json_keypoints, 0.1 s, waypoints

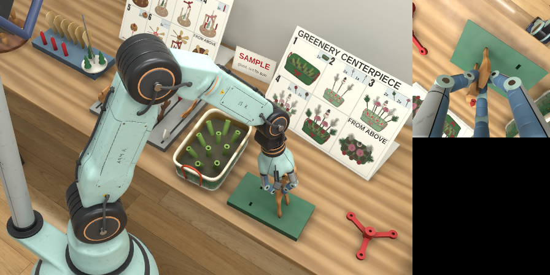R 326 -296 108, 0 -25 -97, -2 97 -25, 1, tips 0 -12 147, 5 5 146, -6 5 146. Base. Camera -354 -501 1161, 53 34 -78, 55 -84 0
{"arm": {"points": [326.2, -266.2, 224.1, 326.6, -306.4, 110.6, 326.2, -286.0, 105.3], "thumb": [0.0, -11.6, 146.5], "index": [5.0, 4.6, 145.7], "middle": [-5.6, 4.6, 145.6]}, "base": [0.0, 0.0, 0.000]}

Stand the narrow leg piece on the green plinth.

{"arm": {"points": [326.5, -284.0, 226.4, 326.8, -320.7, 110.9, 326.2, -288.2, 105.3], "thumb": [0.0, 8.2, 135.1], "index": [-16.0, -9.8, 128.2], "middle": [15.4, -9.5, 128.7]}, "base": [0.4, 0.4, 0.001]}
